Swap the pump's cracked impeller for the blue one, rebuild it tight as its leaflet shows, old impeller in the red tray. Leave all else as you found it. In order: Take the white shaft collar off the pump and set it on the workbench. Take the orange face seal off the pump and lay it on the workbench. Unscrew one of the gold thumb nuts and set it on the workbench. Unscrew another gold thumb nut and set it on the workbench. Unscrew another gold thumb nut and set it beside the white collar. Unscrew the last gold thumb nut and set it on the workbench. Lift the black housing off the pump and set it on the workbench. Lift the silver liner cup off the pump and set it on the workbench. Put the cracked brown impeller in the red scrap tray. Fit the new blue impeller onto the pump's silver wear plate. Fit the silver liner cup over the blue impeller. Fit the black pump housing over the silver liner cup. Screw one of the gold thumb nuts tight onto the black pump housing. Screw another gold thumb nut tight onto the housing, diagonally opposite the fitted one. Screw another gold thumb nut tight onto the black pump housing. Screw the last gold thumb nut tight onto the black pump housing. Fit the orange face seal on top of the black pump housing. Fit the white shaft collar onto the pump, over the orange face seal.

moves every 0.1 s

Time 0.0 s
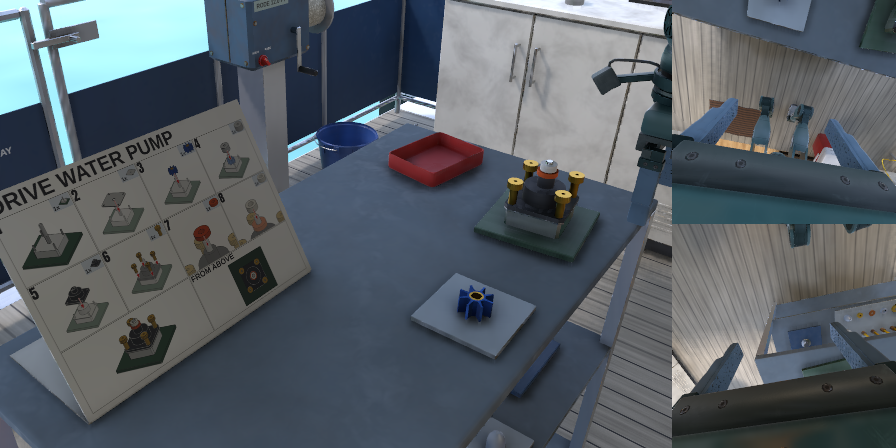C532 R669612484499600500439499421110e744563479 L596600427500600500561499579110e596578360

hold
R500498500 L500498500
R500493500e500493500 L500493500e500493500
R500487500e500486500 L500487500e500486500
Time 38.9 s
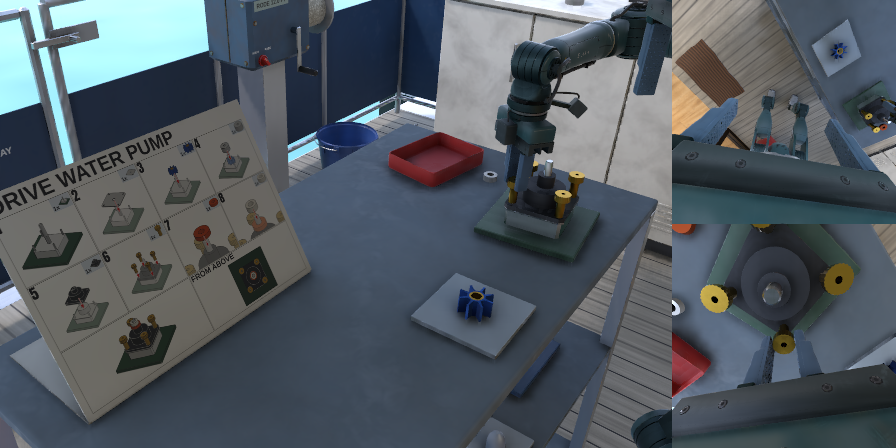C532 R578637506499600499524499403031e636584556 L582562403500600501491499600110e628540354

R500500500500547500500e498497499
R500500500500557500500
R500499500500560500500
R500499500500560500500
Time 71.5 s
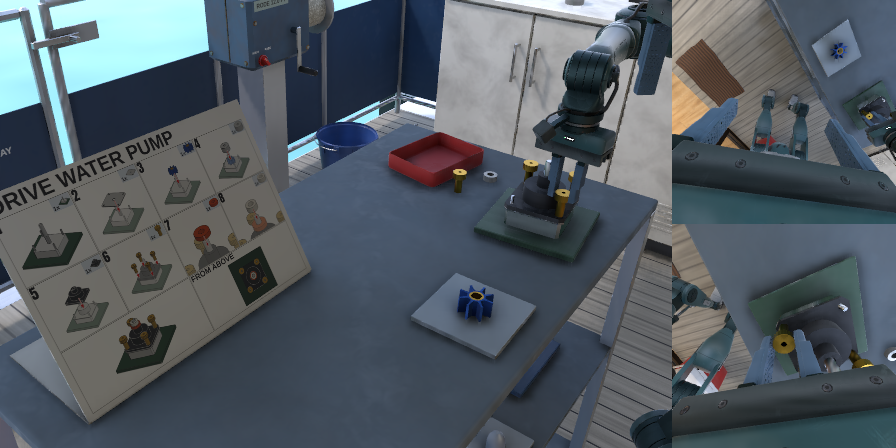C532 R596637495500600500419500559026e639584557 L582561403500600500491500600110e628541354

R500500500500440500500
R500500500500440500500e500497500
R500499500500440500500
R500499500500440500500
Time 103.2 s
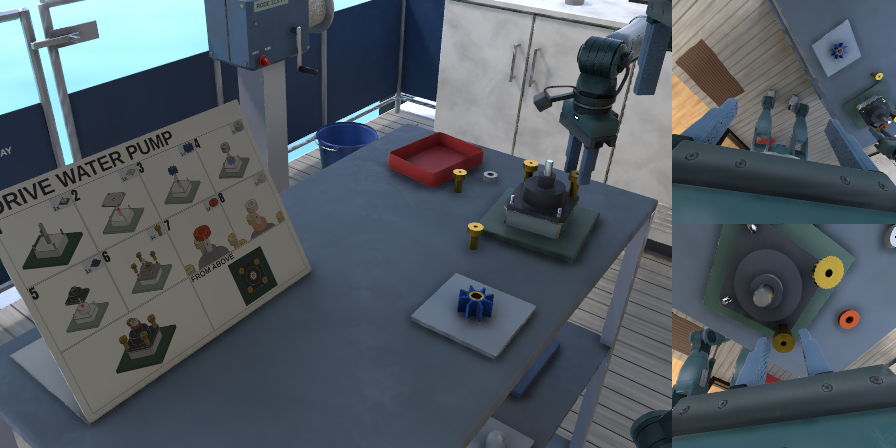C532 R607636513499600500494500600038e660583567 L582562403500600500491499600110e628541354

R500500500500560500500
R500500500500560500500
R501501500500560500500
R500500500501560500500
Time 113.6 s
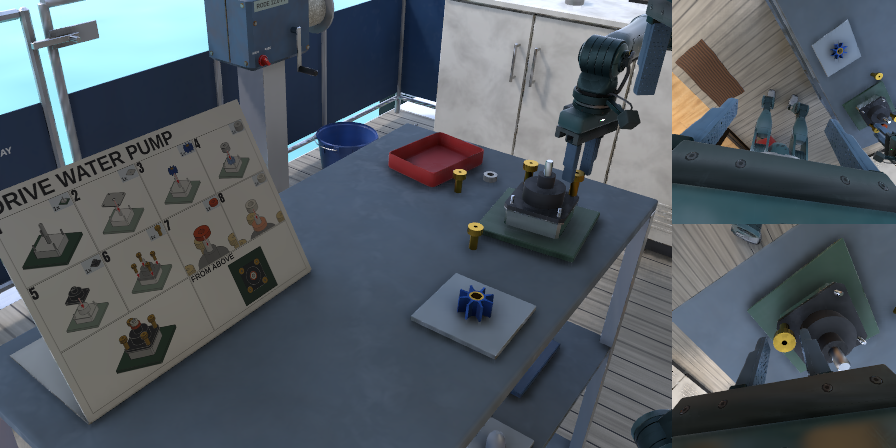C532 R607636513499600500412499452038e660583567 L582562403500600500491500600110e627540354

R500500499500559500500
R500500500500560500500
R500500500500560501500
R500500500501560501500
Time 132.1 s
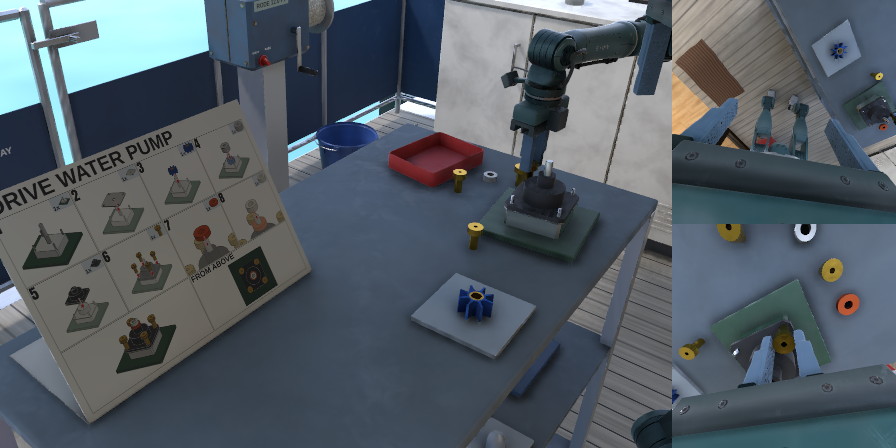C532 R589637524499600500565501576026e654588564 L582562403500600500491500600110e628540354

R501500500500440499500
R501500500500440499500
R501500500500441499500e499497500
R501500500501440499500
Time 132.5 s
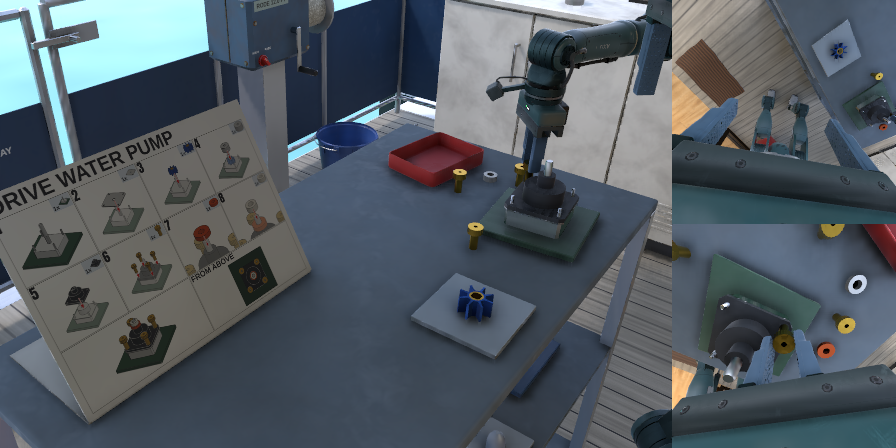C532 R589637524499600499481500598026e654587564 L582562403500600500491500600110e628540354

R501500500501440499500
R501500500501440499500
R501500500500440499500
R501500500500441499500
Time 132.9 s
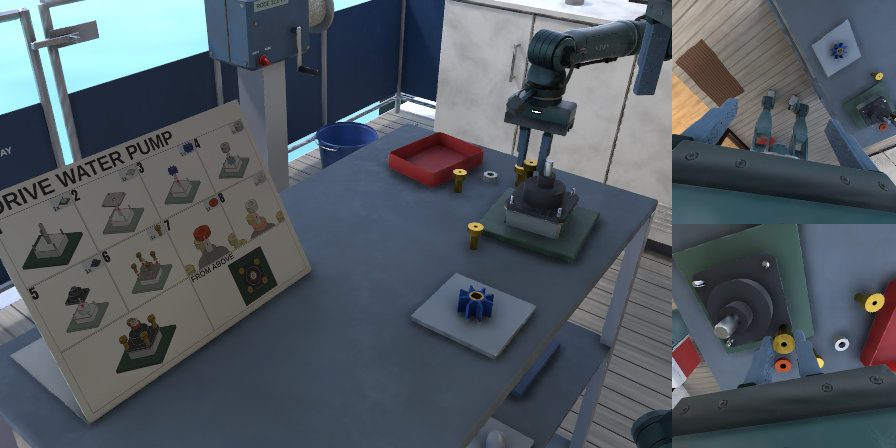C532 R589637524499600500411499546026e653587564 L582562403500600500491499600110e628540354

R501500500500441499500
R501500500500440499500
R501500500500440499500
R501500500500441499500
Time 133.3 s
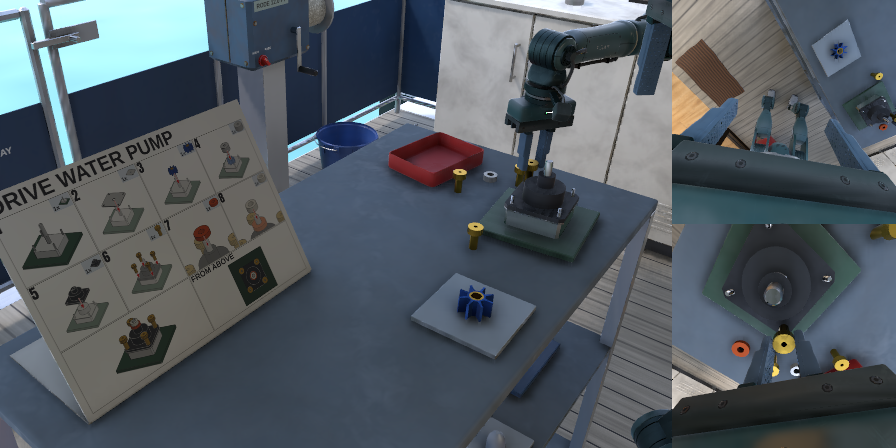C532 R589637524499600500409499459026e654587564 L582562403500600500491500600110e628540354

R501500500500441499500
R501500500500440499500
R501500500500440499500e499497500
R501500500501440499500
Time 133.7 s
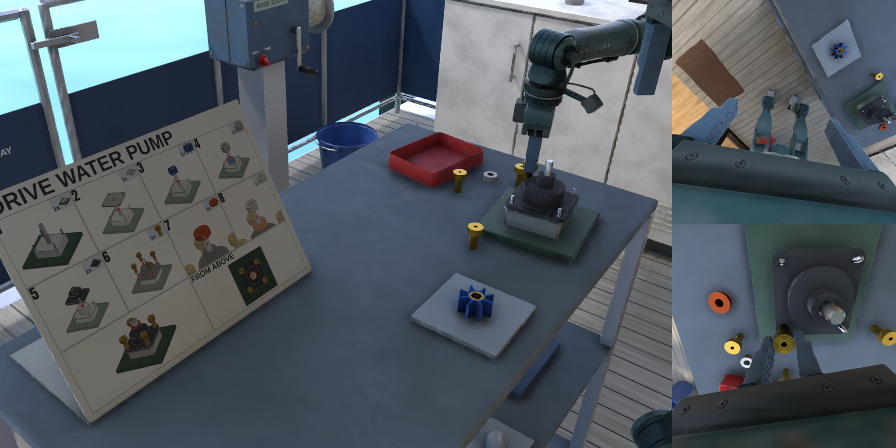C532 R589637524498600499474499403026e654587564 L582562403500600501491499600110e628540354

R501500500501444499500
R501500500501465499500
hold
R501500500501498499500
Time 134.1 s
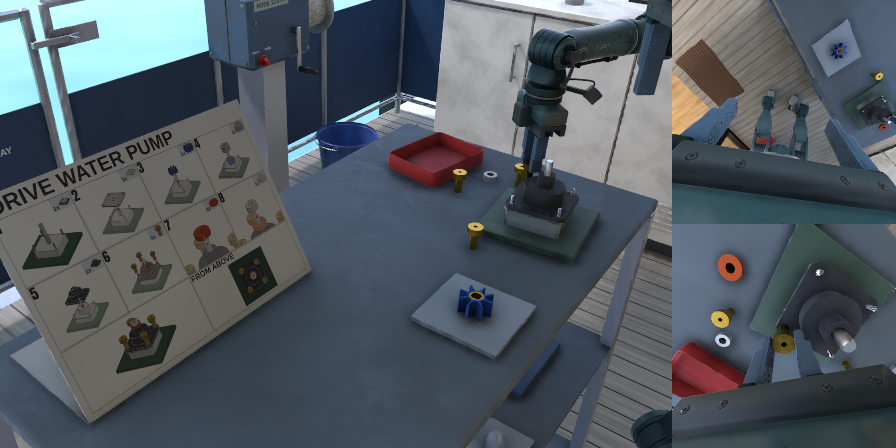C532 R589637524499600499516500401026e654587564 L582562403500600500491500600110e628540354

hold
hold
R500500500500525500512
R500500500500550500500
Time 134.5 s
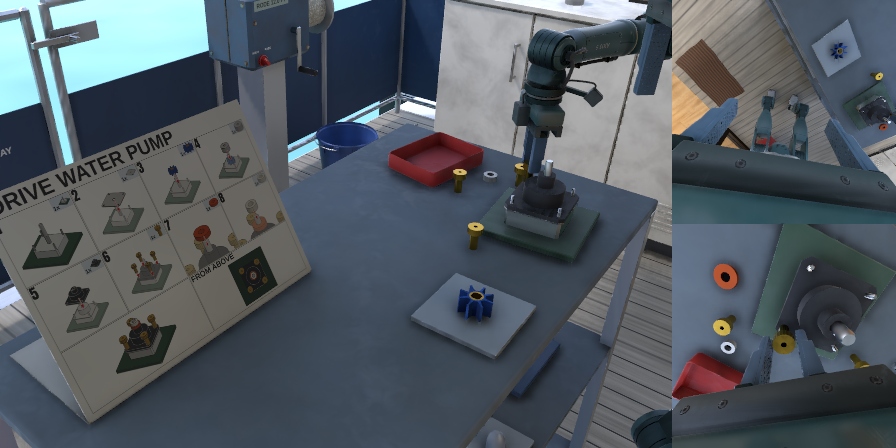C532 R589637524499600499492499400035e654587564 L582562403500600500491500600110e628540354

R500499501501560500500
R500500500501560500500
R500500500500560500500
R500500500500560500500
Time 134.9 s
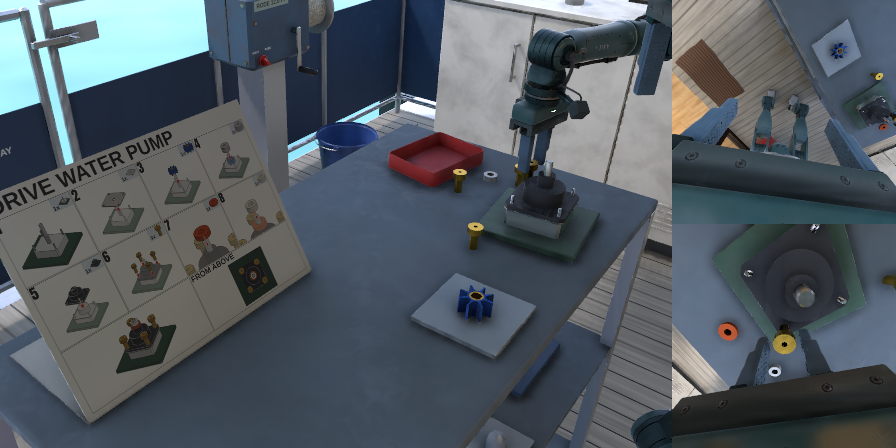C532 R589637524500600500417500444038e653587564 L582562403500600500491500600110e628540354

R500500500500560500500
R500500500501559501500e501497501
R500500500501559501500
R500499500500560501500
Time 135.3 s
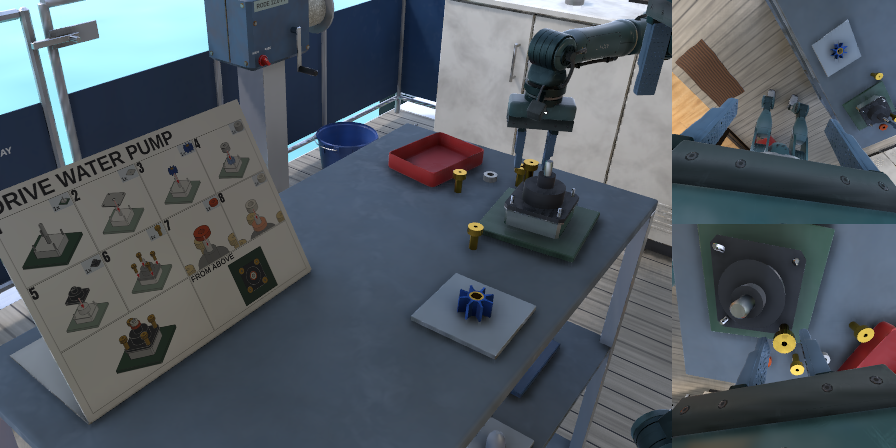C532 R589637524499600500405499530038e653587564 L582562403500600501491499600110e628540354

R500500500500560500500
R500500500500560500500
R500500500500560500500
R500500500500560501500
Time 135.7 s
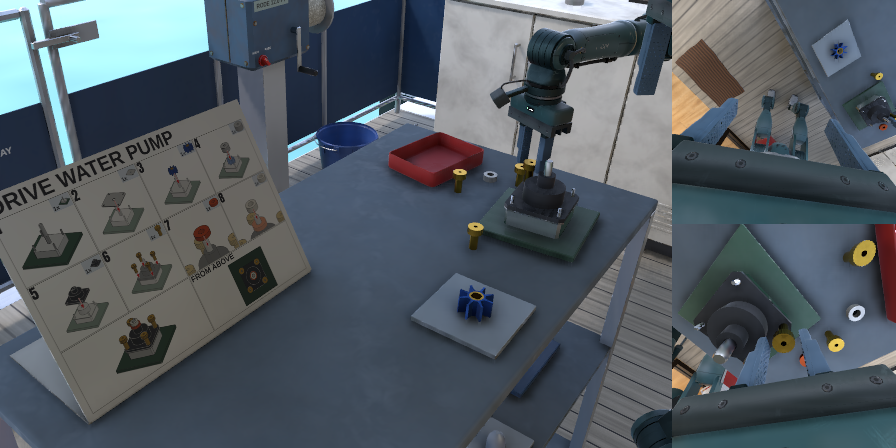C532 R589637524500600500464500593038e653588564 L582562403500600501491499600110e628540354

R500500500500559501500
R500500500500559500500
R500500500500560500500
R500500500501560500500
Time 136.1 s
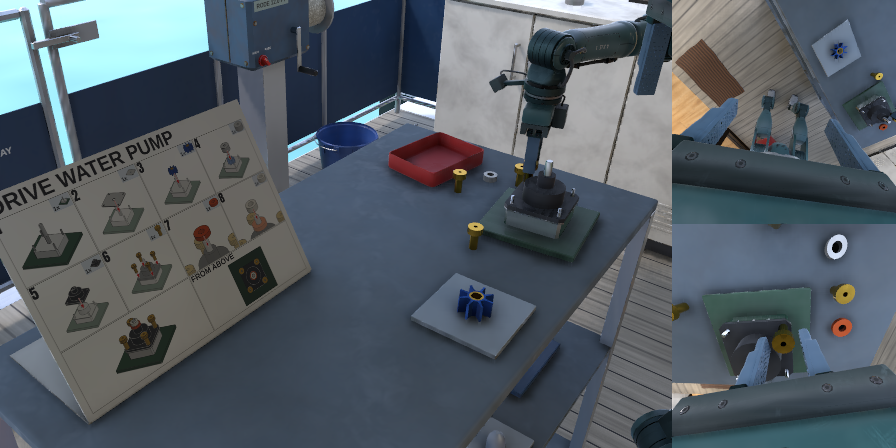C532 R589637524499600499550501586038e654588564 L582562403500600500491499600110e628540354

R500500500501560500500e499497500
R500500500500559500500
R500500500500559500500
R500501500500560500500
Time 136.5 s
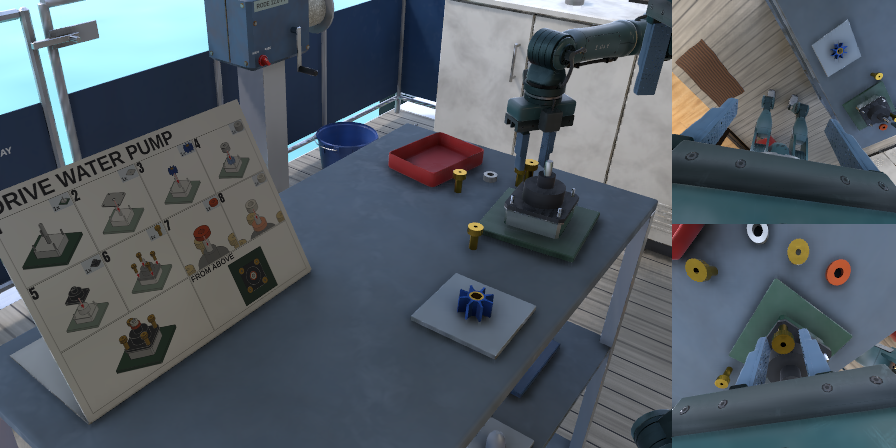C532 R589637524500600500599500515038e653587564 L582562403500600500491500600110e628540354

R500500500500560501500
R500500500500556501478
R500500500500535500500
hold
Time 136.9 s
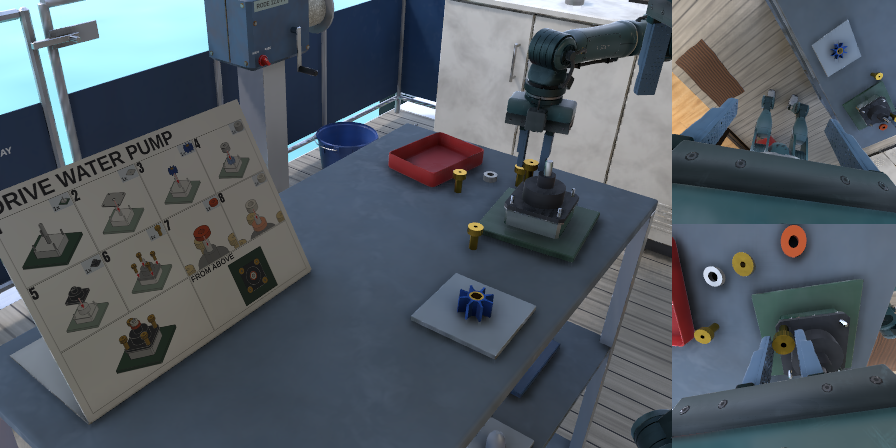C532 R589637524499600499588501452027e654588564 L582562403500600500491500600110e628540354

R500500500500502500500
hold
hold
R500500500500496500500
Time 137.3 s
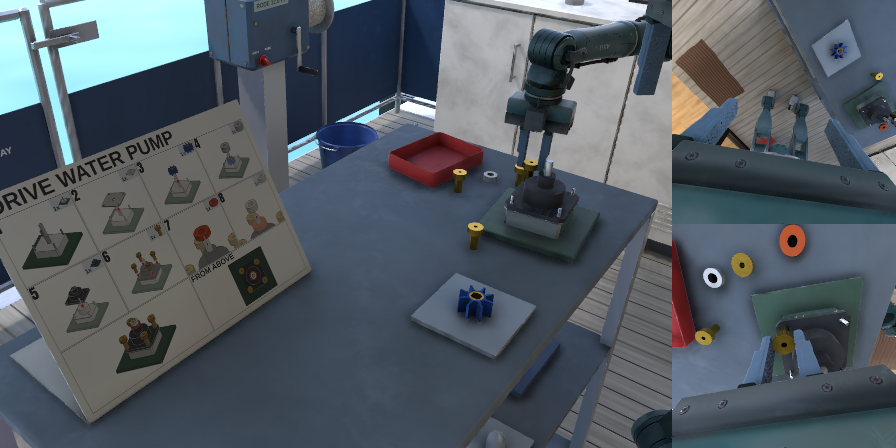C532 R589637524499600499588501452026e654588564 L582562403500600500491500600110e627540354

R500500500500475499500
R500500500500452499500
R500500500500442499500
R501500499500441499500
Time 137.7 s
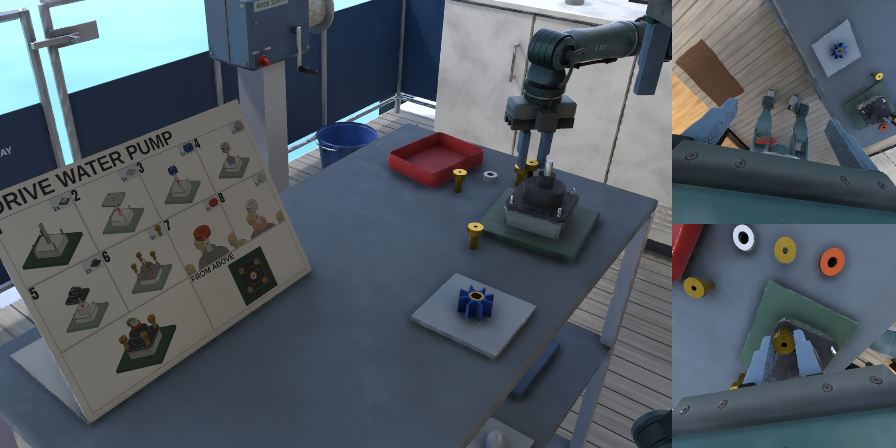C532 R589637524499600500598501520026e654588564 L582562403500600500491500600110e628540354

R501500499500440499500
R501500500500440499500
R501500500500440499500
R501500500500440499500
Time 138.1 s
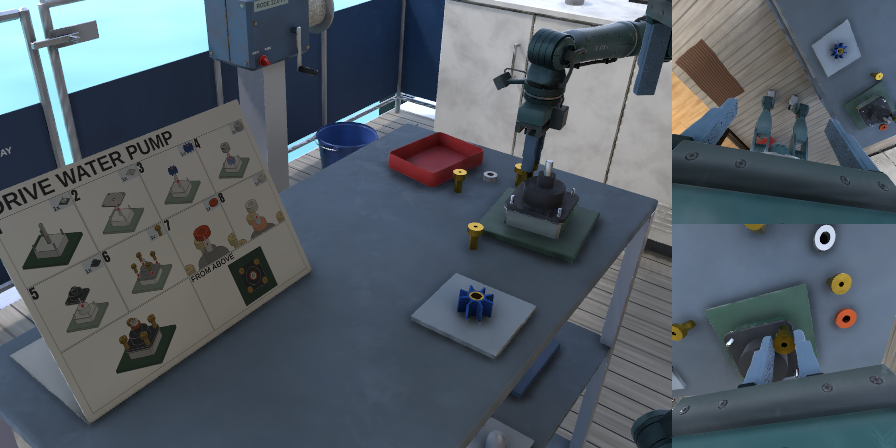C532 R589637524499600499546501589026e654588564 L582562403500600500491500600110e628540354

R501500500500440499500e499497500
R501500500500441499500
R501500500500441499500
R501500500501440499500
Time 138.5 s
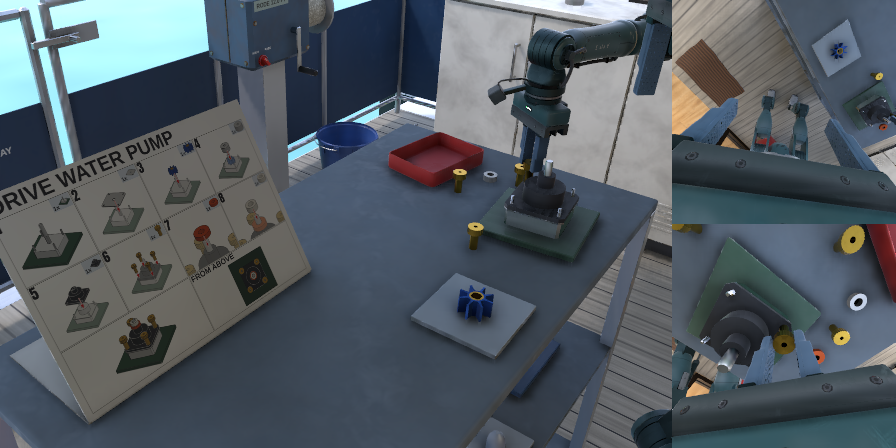C532 R589637524499600499460500592026e653587564 L582562403500600500491500600110e628540354

R501500500501440499500
R501499501500440499500
R501499501500440499500
R501499501500440499500
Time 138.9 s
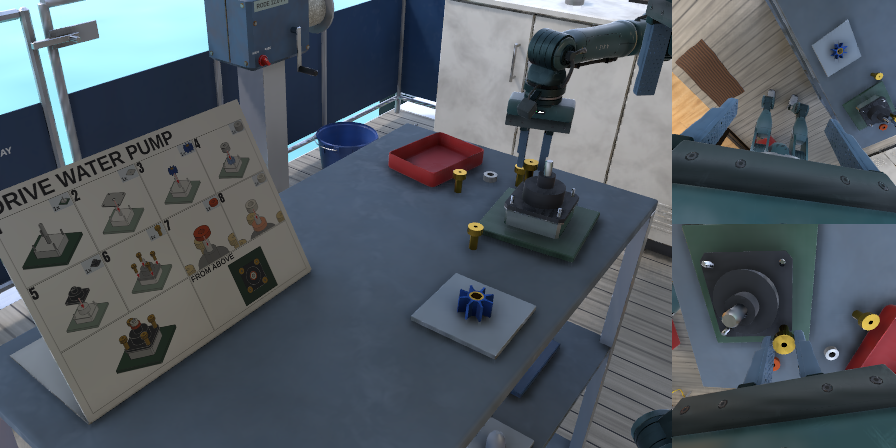C532 R589637524499600500403499525026e653588564 L582562403500600501491499600110e628540354

R501499501500440499500
R501499501500441499500
R501499501500441499500
R500499501500441499500
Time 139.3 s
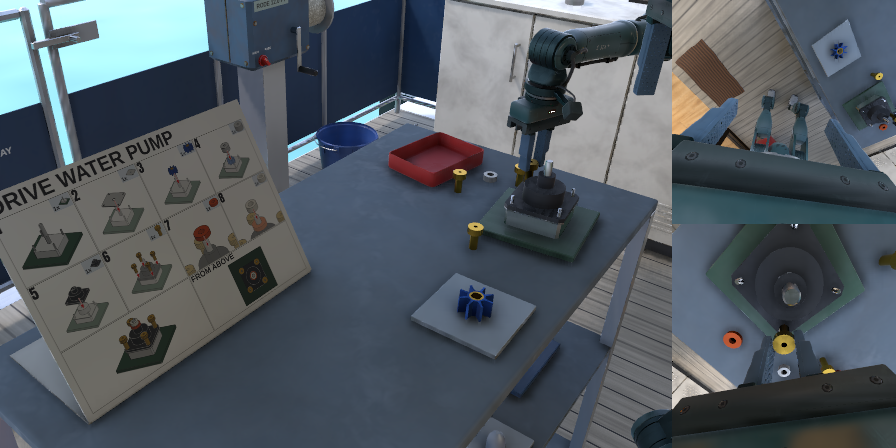C532 R589637524499600500420499440026e654587564 L582562403500600501491499600110e628540354

R500499501500441499500e499497500
R500499501500440499500
R500499501500440499500
R500499501501444500500
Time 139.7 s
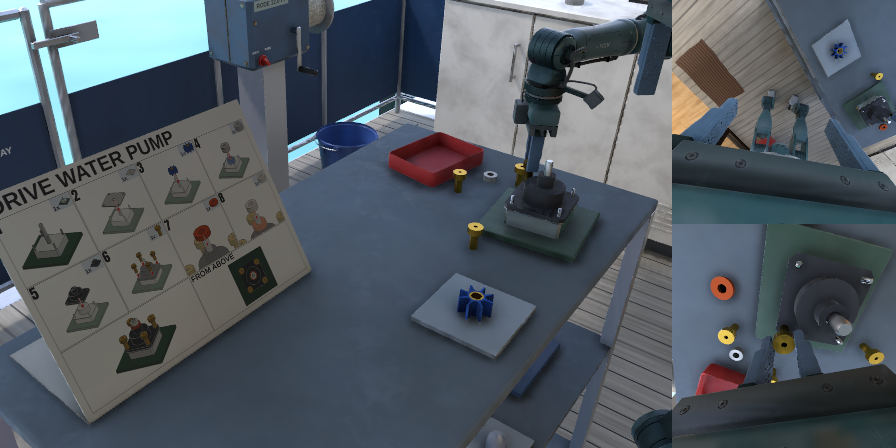C532 R589637524499600499496499400026e654587564 L582562403500600500491499600110e628540354

R500499500501465500500
hold
hold
hold
R500499500500500500500
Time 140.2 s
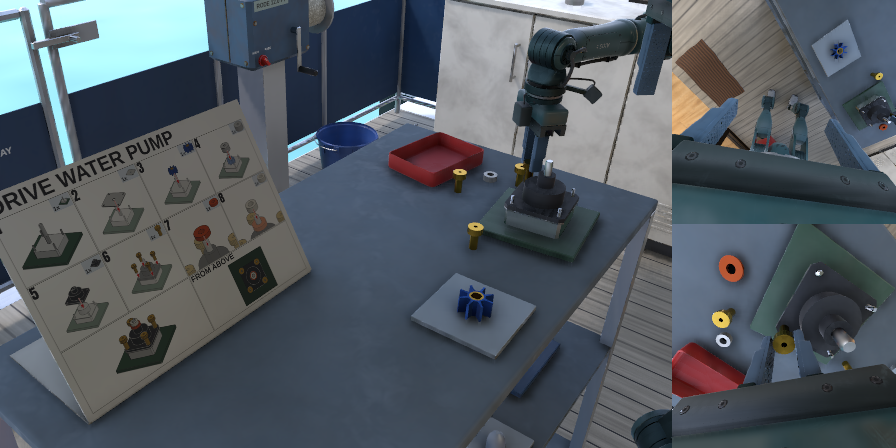C532 R589637524499600499516500401026e654587564 L582562403500600500491500600110e627540354

R500499500500504500512
R500499500501525500500
R500500500501547500500
R500501500500557500500
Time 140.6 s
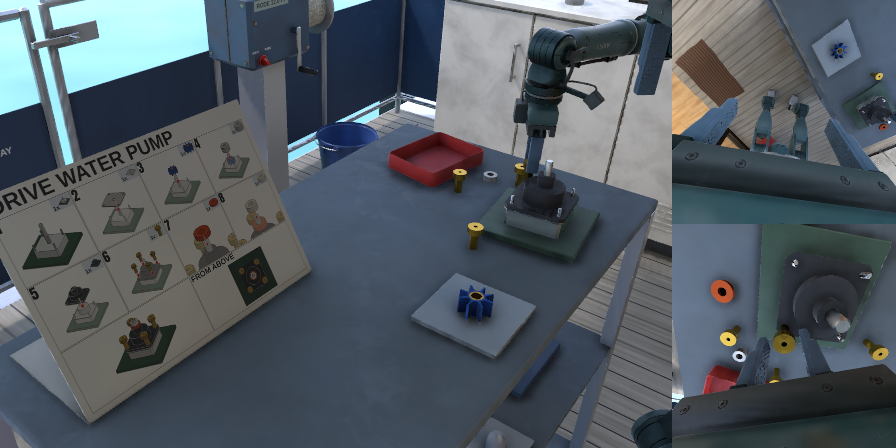C532 R589637524499600500470500405038e653587564 L582562403500600501491499600110e628540354

R500500500500559500500
R500500500500560501500
R500500500500560501500
R500500500500560500500e499497500
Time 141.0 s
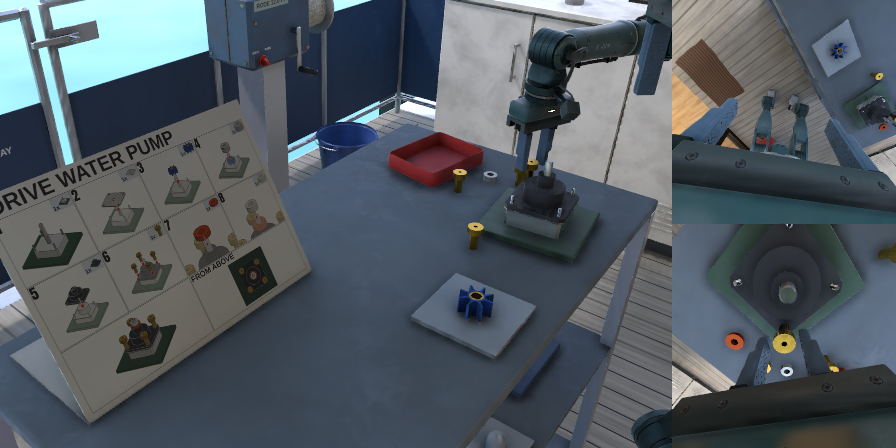C532 R589637524499600500407499464038e654588564 L582562403500600500491500600110e628540354

R500500500500560500500
R500500500500560500500
R501500500500559500500
R500500500501559500500
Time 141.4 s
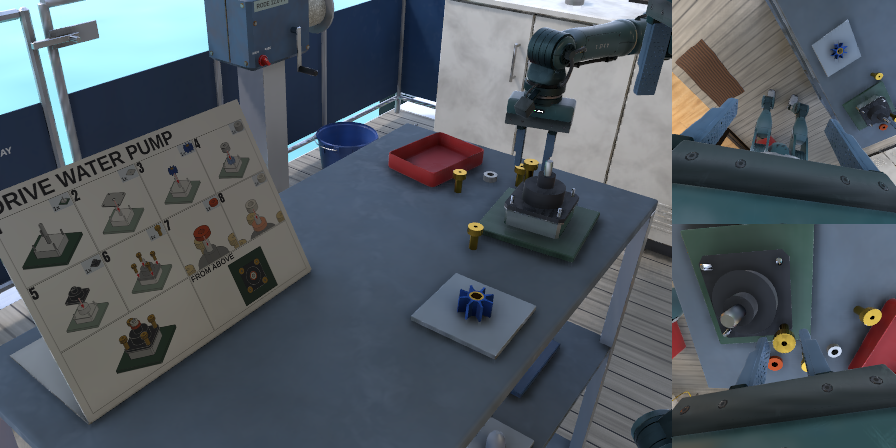C532 R589636524500600500413500550038e653587564 L582562403500600500491499600110e628540354

R500500500501560500500
R500500500500560501500
R500500500500560501500
R500500500500560500500
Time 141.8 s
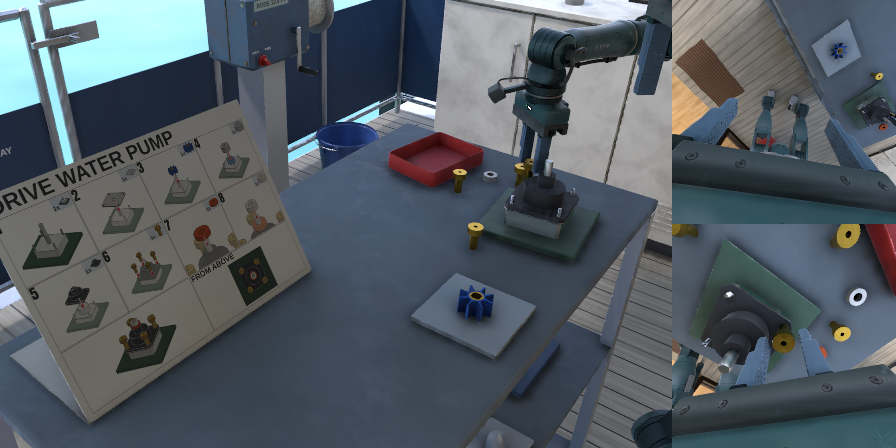C532 R589637524500600500486500599038e653588564 L582562403500600500491500600110e628540354

R500500500500559500500
R500500500501559500500
R500500500501560500500
R500500500500560500500e499496500
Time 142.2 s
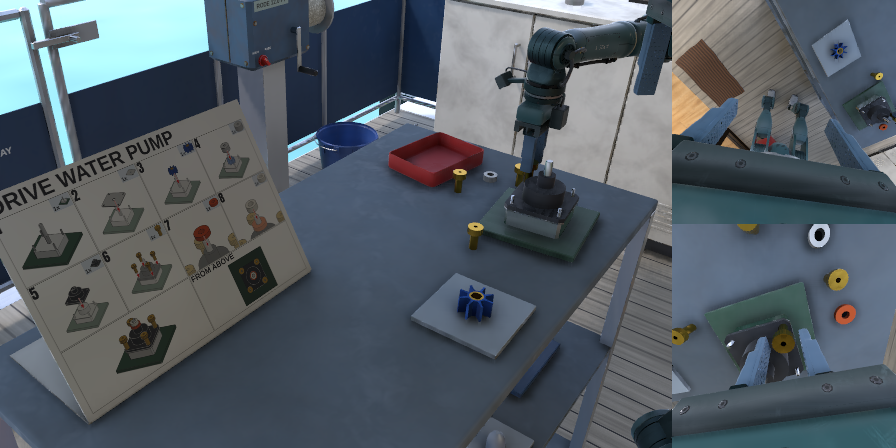C532 R589637524500600500568500573038e653588564 L582562403500600500491500600110e628540354

R500500500500559501500
R500500500501559501500
R500500500500560500500
R500500500500560500500
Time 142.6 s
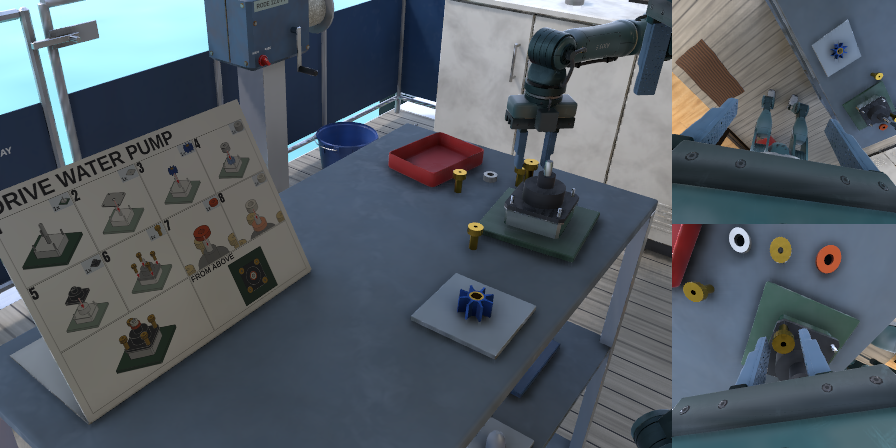C532 R589637524499600500600501492038e654587564 L582562403500600501491499600110e628540354

R500500500500556500478
R500500500500535500500
R500500500
hold
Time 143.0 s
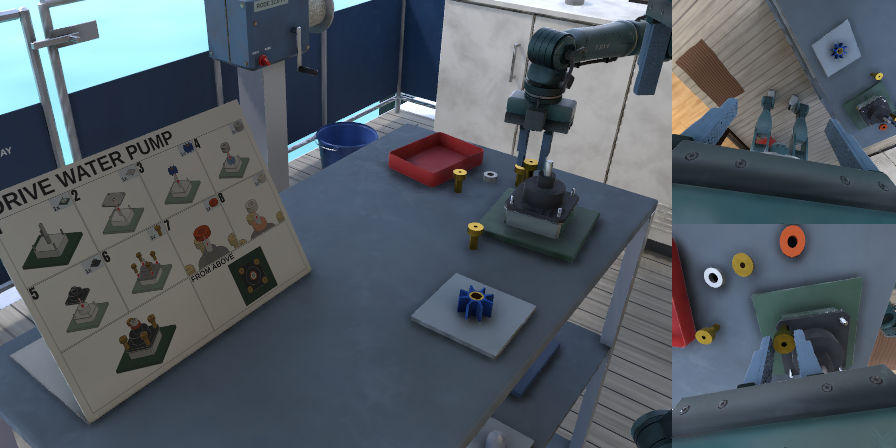C532 R589637524499600500588500452026e653588564 L582562403500600500491500600110e628540354

R500500500500496500500
R500500500500475500500
R500500500500453500500
R500500500500442500500
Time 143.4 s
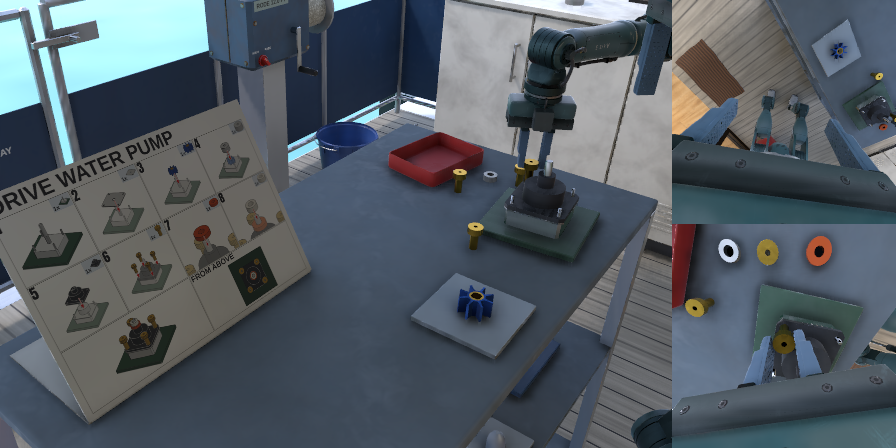C532 R589636524499600500600501497026e653588564 L582562403500600500491500600110e628540354

R501500500500441499500
R501500500500440499500
R501500500500440499500
R501500500500440499500
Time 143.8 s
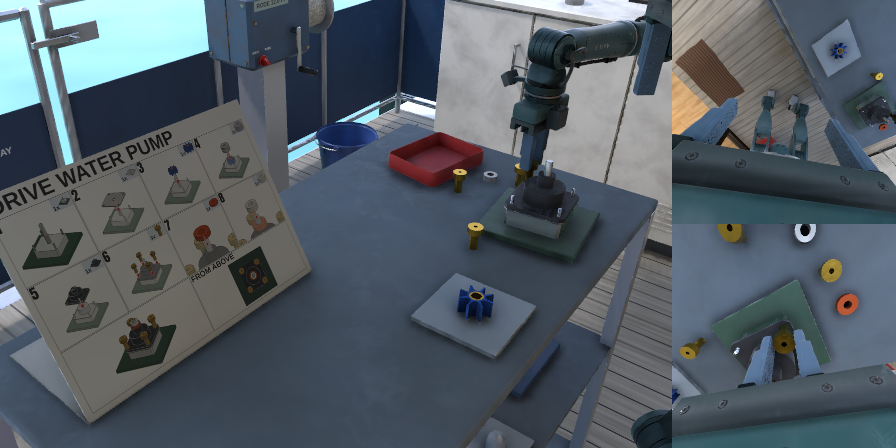C532 R589636524499600500564501576026e653588564 L582562403500600500491500600110e628540354

R501500500500440499500
R501500500500441499500
R501500500500441499500e499497500
R501500500500440499500
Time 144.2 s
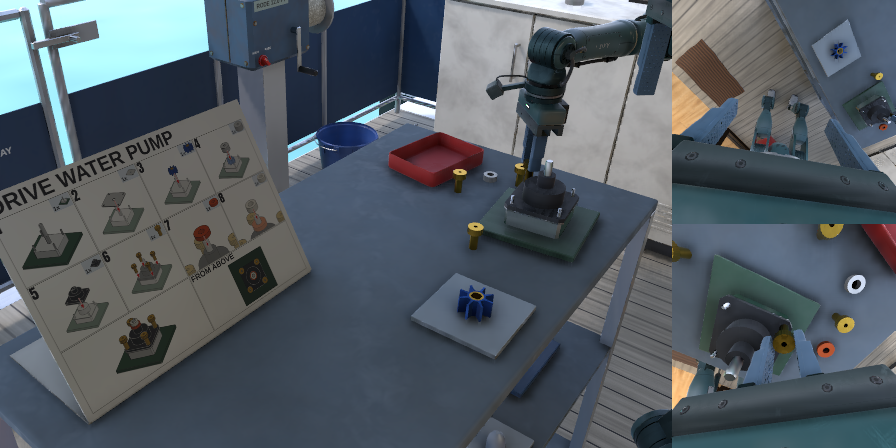C532 R589636524499600499481500598026e653587564 L582562403500600500491500600110e628540354

R501500500500440499500
R501500500501440499500
R501500501501440499500
R501500501500440499500
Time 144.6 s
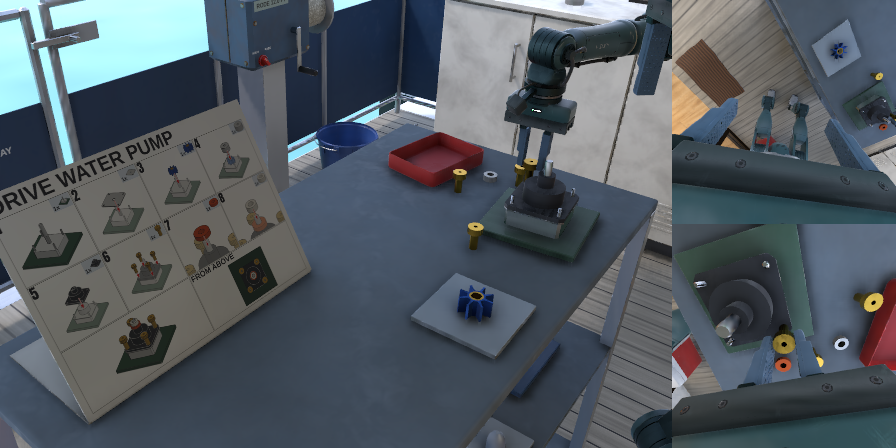C532 R589636524499600500411499546026e653587564 L582562403500600501491499600110e628540354

R501500501500440499500
R501500501500440499500
R501500501500441499500
R501500501500441499500
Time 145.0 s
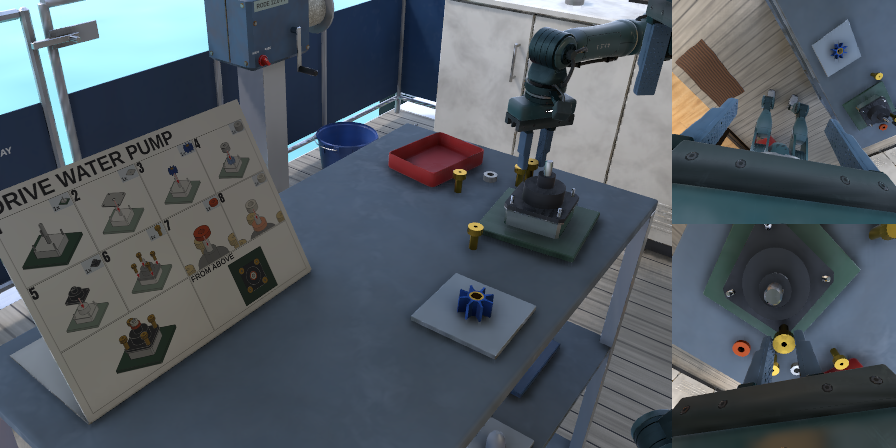C532 R589636524499600500408499460026e654587564 L582562403500600501491499600110e628540354

R500500501500440499500
R500500501500440499500e499497500
R500500501500440499500
R500500501501440499500
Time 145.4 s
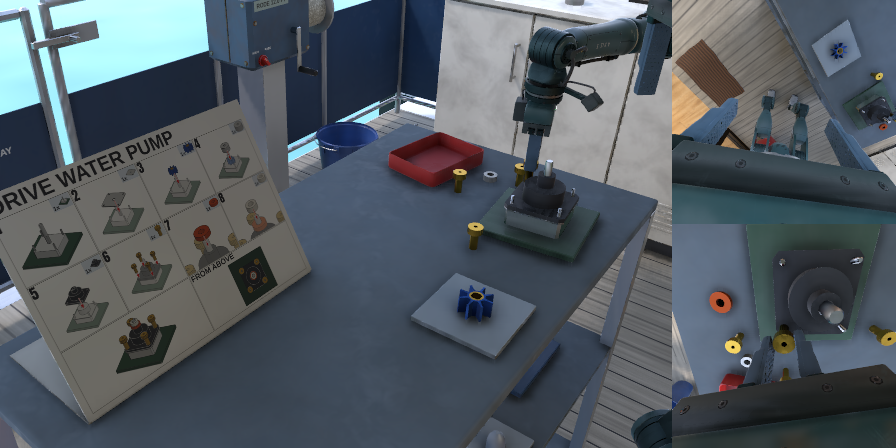C532 R589636524499600499475499403026e654586564 L582562403500600501491499600110e628540354

R500500500501445499500
R500500500500465500500
R500500500500487500500
hold
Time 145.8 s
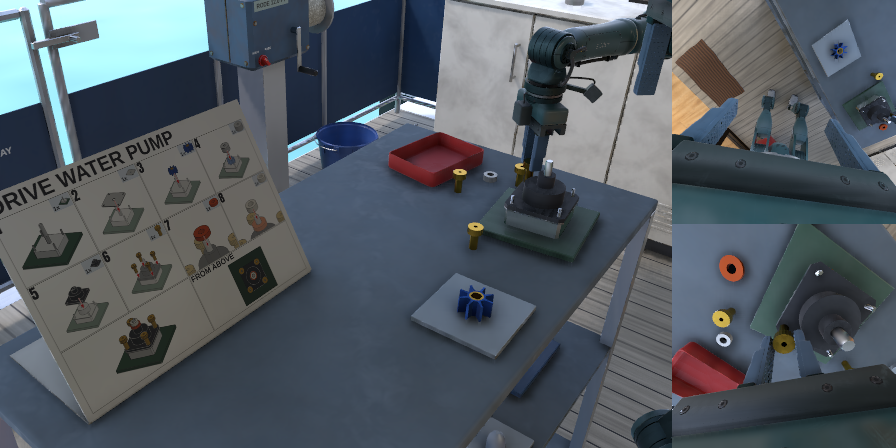C532 R589636524499600499517500401026e654587564 L582562403500600501491499600110e627540354

hold
R500500500501525500512
R500500500501550500500
R500500500500559500500
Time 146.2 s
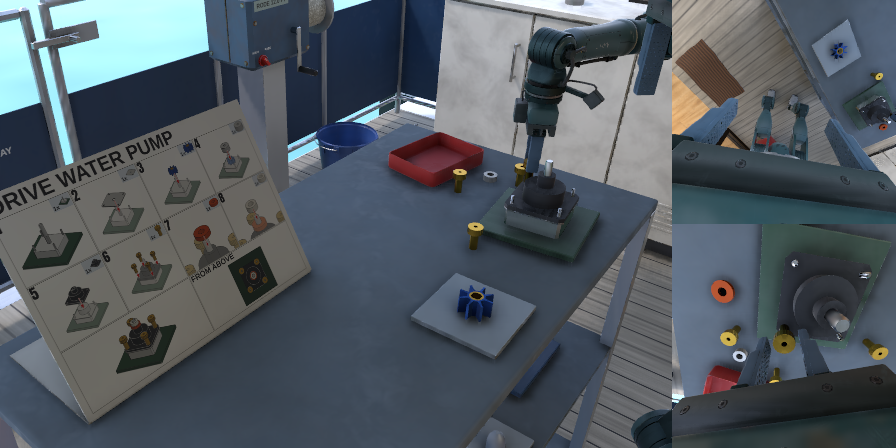C532 R589636524499600500470500405038e653587564 L582562403500600501491499600110e627540354

R500500500500559500500
R500500500500560500500
R500500500501560501500
R500500500501560501500
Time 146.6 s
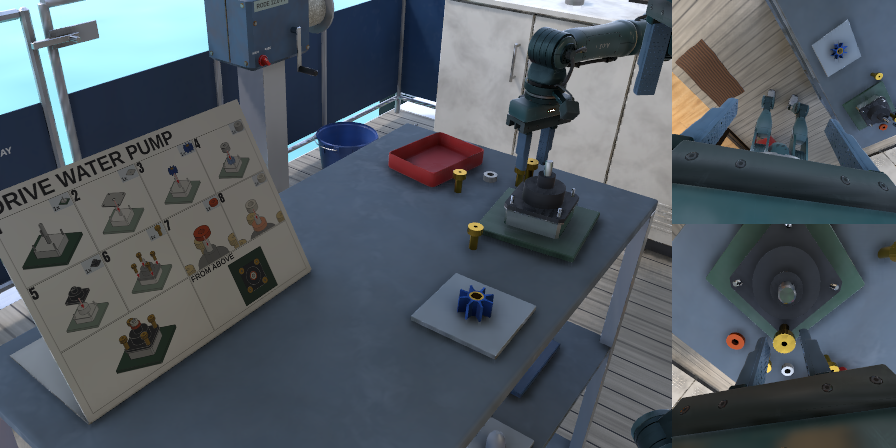C532 R589636524499600500407499464038e653588564 L582562403500600500491500600110e628540354

R500500500500559500500e499497500
R500501500500560500500
R500500500500560501500
R501500500500559501500
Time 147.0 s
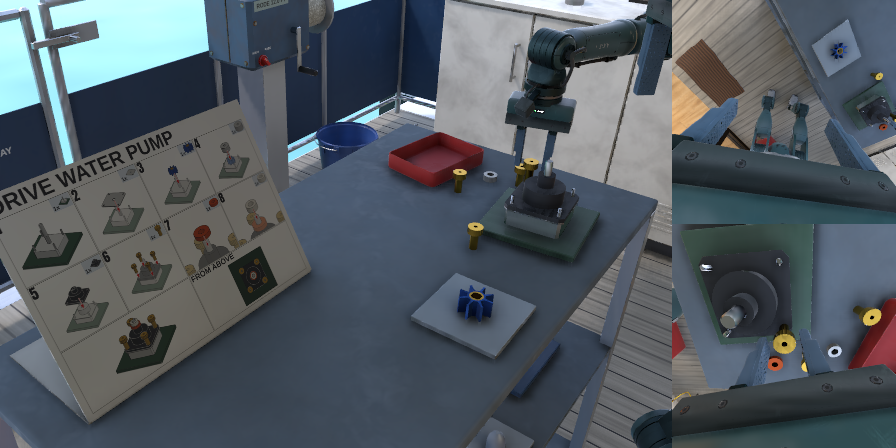C532 R589636524499600500414500551038e653587564 L582562403500600500491499600110e628540354

R500500501500559500500
R500500500500560500500
R500500499500560500500
R500500500501560500500
